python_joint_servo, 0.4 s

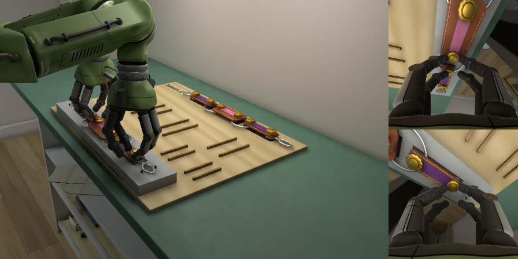R joints -10 -52 63 86 130 130 -163, 294 -173 70, -10 -7 -99, 59 -81 0, 20, tips 19 -18 147, 18 18 147, -18 17 147, -18 -17 146. L joints -40 -18 25 101 101 161 159, 306 51 71, -4 20 -98, -97 -23 0, 19, tips 18 18 147, 18 -17 146, -18 -17 147, -18 17 147. Torso joints 792. Base. Camera -7 -791 442, 54 72 -43, 81 -59 2
right.servo_j([-0.181, -0.910, 1.106, 1.500, 2.262, 2.274, -2.852])
right.gripper.move(0.020)
right.move_thumb(0.019, -0.018, 0.147)
right.move_index(0.018, 0.018, 0.147)
right.move_middle(-0.018, 0.017, 0.147)
right.move_ring(-0.018, -0.017, 0.146)
left.servo_j([-0.692, -0.314, 0.444, 1.761, 1.759, 2.806, 2.767])
left.gripper.move(0.019)
left.move_thumb(0.018, 0.018, 0.147)
left.move_index(0.018, -0.017, 0.146)
left.move_middle(-0.018, -0.017, 0.147)
left.move_ring(-0.018, 0.017, 0.147)
torso.move(0.792)
base.move(0.000, 0.000, 0.000)

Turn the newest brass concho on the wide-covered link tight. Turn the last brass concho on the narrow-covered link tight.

right.servo_j([-0.185, -0.921, 1.118, 1.492, 2.265, 2.250, -2.952])
right.gripper.move(0.016)
right.move_thumb(0.019, -0.016, 0.146)
right.move_index(0.018, 0.016, 0.146)
right.move_middle(-0.018, 0.010, 0.147)
right.move_ring(-0.018, -0.011, 0.146)
left.servo_j([-0.680, -0.303, 0.436, 1.755, 1.738, 2.848, 2.838])
left.gripper.move(0.018)
left.move_thumb(0.018, 0.016, 0.146)
left.move_index(0.018, -0.018, 0.147)
left.move_middle(-0.018, -0.010, 0.147)
left.move_ring(-0.018, 0.010, 0.147)
